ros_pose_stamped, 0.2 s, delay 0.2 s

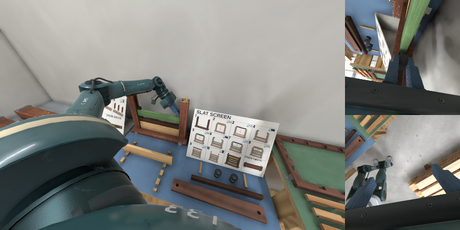R 349 -443 545, 0 0 -100, 0 -100 0, 110. L 534 409 233, 25 -56 -79, 91 40 0, 15. Base. Head 42 38. Camera 94 58 647, 59 53 -61, 67 -75 0
right_pose: {position: {x: 0.3488, y: -0.4433, z: 0.5445}, orientation: {x: -1.000, y: 0.000, z: 0.000, w: 0.000}}
right_gripper: {position: 0.1100}
left_pose: {position: {x: 0.5339, y: 0.4086, z: 0.2326}, orientation: {x: 0.517, y: 0.793, z: -0.176, w: 0.270}}
left_gripper: {position: 0.0150}
base: {forward: 0.0000, left: 0.0000, turn_left: 0.000}
head: {pan: 0.728, tilt: 0.660}

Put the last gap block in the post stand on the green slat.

right_pose: {position: {x: 0.3487, y: -0.4434, z: 0.5445}, orientation: {x: -1.000, y: 0.000, z: 0.000, w: 0.000}}
left_pose: {position: {x: 0.5339, y: 0.4086, z: 0.2120}, orientation: {x: 0.517, y: 0.793, z: -0.175, w: 0.271}}
left_gripper: {position: 0.0000}
base: {forward: -0.0001, left: 0.0001, turn_left: 0.000}
head: {pan: 0.726, tilt: 0.660}
